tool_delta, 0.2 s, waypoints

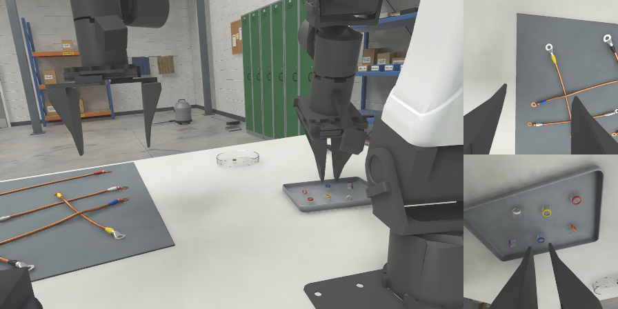R 140 161 469, -2 94 35, -100 0 -5, 19. L -148 78 388, 1 100 -1, -96 1 -29, 75. Camera 1042, -1 26 97, 100 6 0

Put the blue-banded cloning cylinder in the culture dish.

R503500507500500500499 L500500500
